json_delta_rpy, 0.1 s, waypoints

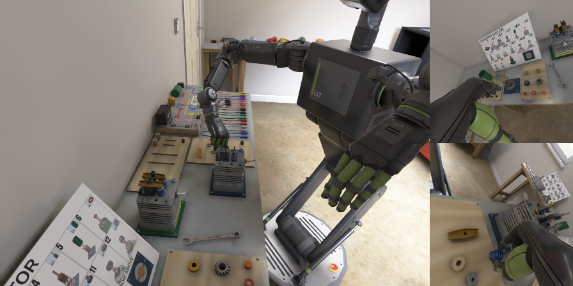R 399 -212 51, 17 6 -98, -18 98 3, 8, tips 15 30 124, 15 62 125, 7 45 63, -10 42 56, -22 42 51. L 405 344 339, 0 0 -100, -100 0 0, 96, tips 15 12 123, 21 -106 124, 4 -106 125, -13 -107 122, -28 -104 102. Base. Camera 780 530 652, -36 -74 -56, -90 43 2

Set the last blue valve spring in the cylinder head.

{"right": {"position": {"x": 0.0, "y": 15.5, "z": 44.6}, "rotation": {"roll": 0.0, "pitch": -0.1, "yaw": 0.0}, "grip": 0.00, "thumb": {"thumb_x": 1.4, "thumb_y": 7.1, "thumb_z": -1.6}, "index": {"index_x": 1.2, "index_y": -6.6, "index_z": -1.5}, "middle": {"middle_x": -0.1, "middle_y": -0.5, "middle_z": 0.6}, "ring": {"ring_x": -0.5, "ring_y": -0.5, "ring_z": 0.6}, "little": {"little_x": 0.6, "little_y": -0.4, "little_z": 0.2}}, "left": {"position": {"x": -0.1, "y": 0.7, "z": -0.1}, "rotation": {"roll": 0.0, "pitch": -0.1, "yaw": 0.0}}, "base": {"forward": 1.1, "left": 0.2, "turn_left": 0.0}}
